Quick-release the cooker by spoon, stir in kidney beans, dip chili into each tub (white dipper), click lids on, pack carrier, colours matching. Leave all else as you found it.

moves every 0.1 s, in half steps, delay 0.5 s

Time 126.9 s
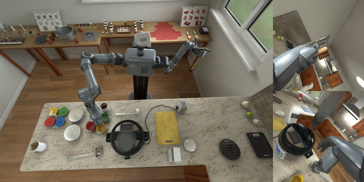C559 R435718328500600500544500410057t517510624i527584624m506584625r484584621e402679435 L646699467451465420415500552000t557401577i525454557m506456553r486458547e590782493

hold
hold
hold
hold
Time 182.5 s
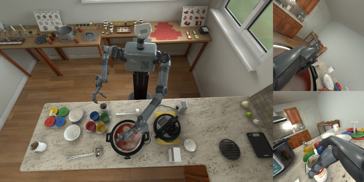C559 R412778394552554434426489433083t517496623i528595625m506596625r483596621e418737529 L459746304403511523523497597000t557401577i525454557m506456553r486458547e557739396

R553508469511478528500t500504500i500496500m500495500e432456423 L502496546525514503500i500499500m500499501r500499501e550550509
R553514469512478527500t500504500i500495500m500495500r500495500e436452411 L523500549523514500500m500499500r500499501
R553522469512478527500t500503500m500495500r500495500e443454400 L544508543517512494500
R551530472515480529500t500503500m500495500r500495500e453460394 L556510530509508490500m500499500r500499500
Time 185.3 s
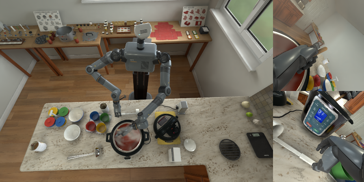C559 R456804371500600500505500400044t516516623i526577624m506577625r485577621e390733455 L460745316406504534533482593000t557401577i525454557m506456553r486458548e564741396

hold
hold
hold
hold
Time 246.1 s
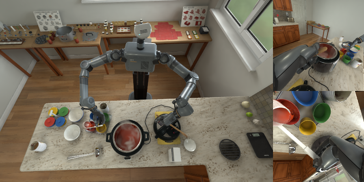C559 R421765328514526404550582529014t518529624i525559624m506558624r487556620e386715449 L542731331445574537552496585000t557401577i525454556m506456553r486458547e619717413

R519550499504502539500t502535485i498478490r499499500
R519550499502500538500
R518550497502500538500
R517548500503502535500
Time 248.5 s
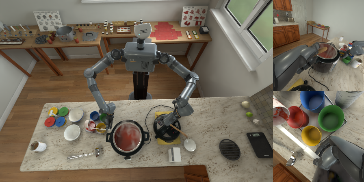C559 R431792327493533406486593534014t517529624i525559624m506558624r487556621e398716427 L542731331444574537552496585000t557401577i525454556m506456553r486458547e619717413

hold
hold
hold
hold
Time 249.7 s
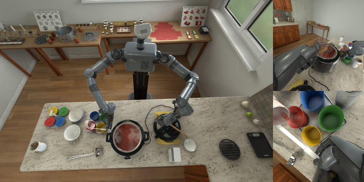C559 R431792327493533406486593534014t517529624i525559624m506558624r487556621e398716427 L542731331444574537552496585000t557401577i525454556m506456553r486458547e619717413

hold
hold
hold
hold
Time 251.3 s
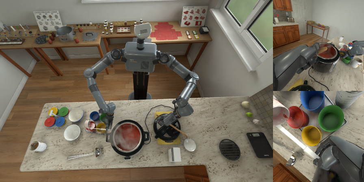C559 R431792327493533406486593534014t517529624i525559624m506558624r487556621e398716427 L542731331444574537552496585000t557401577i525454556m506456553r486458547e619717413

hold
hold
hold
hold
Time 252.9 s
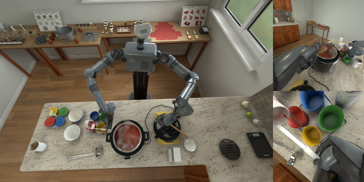C559 R431792327493533406486593534014t517529624i525559624m506558624r487556621e398716427 L542731331444574537552496585000t557401577i525454556m506456553r486458547e619717413

R480446503498498462500
R479444501497500463500
R479446501497500463500
R483446500497500463500
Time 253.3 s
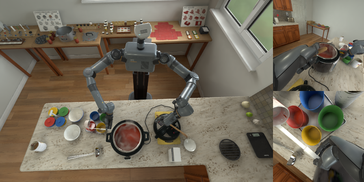C559 R431789327495533406492594533014t517529623i525559624m506558625r487557621e397715428 L542732331444574537552496585000t557401577i525454556m506456553r486458547e619717413

R484444497497498463500
R495436487497498465500
R509428473500500466500
R525420458501500468500
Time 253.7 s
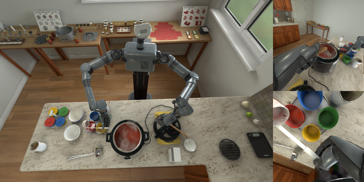C559 R427777328504532405519593532014t517529623i525559624m506558625r487557621e391711437 L542731331444574537552496585000t557401577i525454556m506456553r486458547e619717413

R533416451499498470500
R537410452499500470500
R538410458499502470500
R539406466498506473500
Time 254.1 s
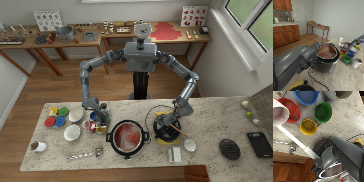C559 R425764326512528405543585530014t517529623i525559624m506558625r487557621e388711444 L542731331444574537552496585000t557401577i525454556m506456553r486458547e619717413

R541406474499508475500
R546404480499510475500
R549406483497512475500
R558416482497514475500
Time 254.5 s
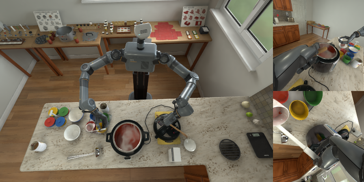C559 R432746315519525405562572531014t517529623i525559624m506558625r487557621e391712438 L542732331444574537552496585000t557401577i525454556m506456553r486458547e619717413

R566430482498514473500
R575444478498514471500
R584456474498514471500
R596470472497514469500r499497499
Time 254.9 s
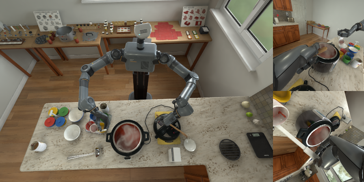C559 R441725310517521404577559526014t517529623i525559624m506559625r487557621e394710431 L542731331445574537552496585000t557401577i525454556m506456553r486458547e619717413

R602482470496514467500
R605486471498514467500
R599488473497514469500
R562492483497508482500
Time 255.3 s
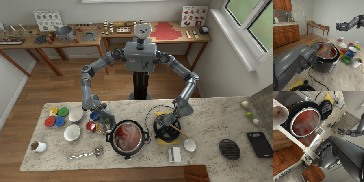C559 R456711305510516402589542516014t517529623i525559624m506559625r487557621e397706426 L542731331445574537552496585000t557401577i525454556m506456553r486458547e619717413

hold
R498500501
R495500504500500500500
hold
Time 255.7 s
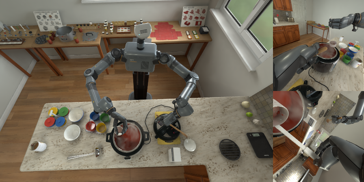C559 R477707298503514401598519506014t517529623i525559624m506559625r487557621e405706417 L542731331445574537552496585000t557401577i525454556m506456553r486458547e619717413

hold
R502500499500500500500
hold
R500500500
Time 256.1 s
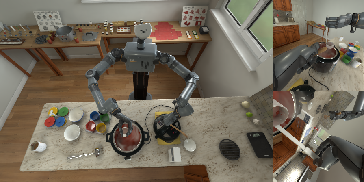C559 R482706297501513401599514503014t517529623i525559624m506559625r487557621e409705413 L542731331444574537552496585000t557401577i525454556m506456553r486458547e619717413

hold
R500500500
hold
hold
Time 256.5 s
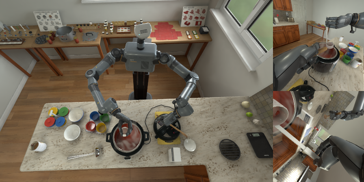C559 R482706297501513401599514503014t517529623i525559624m506559625r487557621e409705413 L542731331444574537552496585000t557401577i525454556m506456553r486458547e619717413

hold
hold
hold
hold
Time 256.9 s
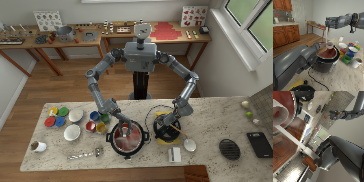C559 R482707297501513401599514503014t517529623i525559624m506559625r487557621e409705413 L542731331444574537552496585000t557401577i525454556m506456553r486458547e619717413

R507542489508500505500
R515586477519500510500
R519606471522500513500
R518604474520500514500
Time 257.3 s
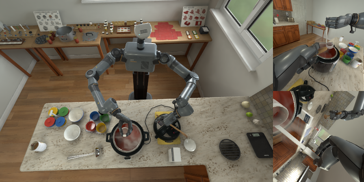C559 R482707297501513401599514503014t517529623i525559624m506559625r487557621e409705413 L542731331444574537552496585000t557401577i525454556m506456553r486458547e619717413

R514600480518500513500
R508592488514500510500
R502580499
R498570505503502501500
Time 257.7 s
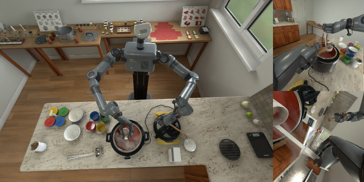C559 R484718294500521402598518504014t517529623i525559624m506559625r487557621e412707411 L542731331445574537552496585000t557401577i525454556m506456553r486458547e619717413

R495566508
R498558507
R503536497497500497500
R510512486492498495500
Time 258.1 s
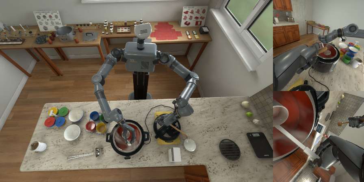C559 R487740289499532405596525507014t517529623i525559624m506559625r487557621e420712406 L542732331444574537552496585000t557401577i525454556m506456553r486458547e619717413

R514500480492500495500t505534486m500487493r499498500
R513492482492500495500
R504468494492500495500
R494448507492500497500
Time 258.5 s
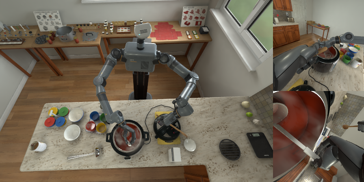C559 R486753291498533405597525506014t516529623i525559624m506559625r487557621e422720408 L542731331444574537552496585000t557401577i525454556m506456553r486458547e619717413

R490428512492500497500
R489420517494500496500
R492404512
R496394506
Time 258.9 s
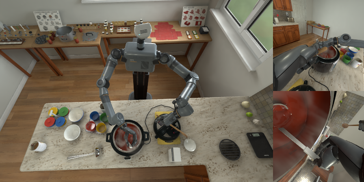C559 R489752287500527404598521505014t517529624i525559624m506559625r487556621e427726407 L542732331444574537552496585000t557401577i525454556m506456553r486458547e619717413

R500388504
R500392504
R497408508497500499500
R493428509495500498500
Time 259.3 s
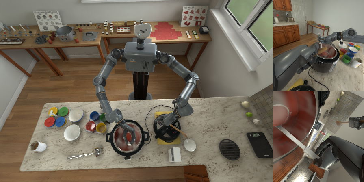C559 R487737289500522402598519504014t517529624i525559624m506559625r487556620e421721408 L542731331444574537552496585000t557401577i525454556m506456553r486458547e619717413

R490456512492500495500
R487476518488500492500
R482492526483500489500
R480496531478500487500
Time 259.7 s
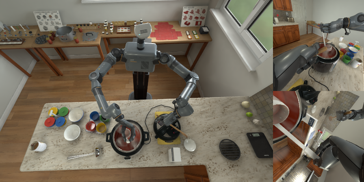C559 R486714290500521402598519504014t517529624i525559624m506559625r487556621e417705407 L542731331444574537552496585000t557401577i525454556m506456553r486458547e619717413

R479500534477500485500
R478500532480500486500
R486498520486500492500
hold
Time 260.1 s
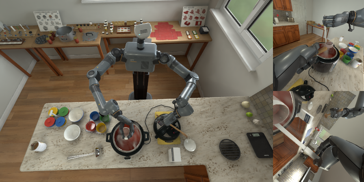C559 R484705293501514401599514503014t517529624i525559624m506559625r487556621e413702410 L542731331444574537552496585000t557401577i525454556m506456553r486458547e619717413

R503500501
hold
hold
hold
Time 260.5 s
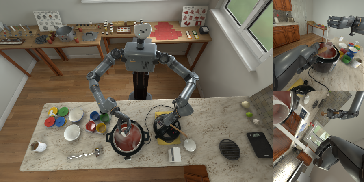C559 R480704300501499400600505501014t517529624i525559624m506559625r487556621e407715417 L542731331444574537552496585000t557401577i525454556m506456553r486458547e619717413

hold
R508538486509500507500
R516576475518500513500
R522594468521498516500
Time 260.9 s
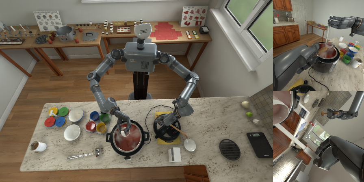C559 R480704300501498400600505501014t517529624i525559624m506559625r487556621e407718418 L542731331444574537552496585000t557401577i525454556m506456553r486458547e619717413

R520594469521498516500
R519594471521498516500
R517588477520500514500
R510582488514500510500
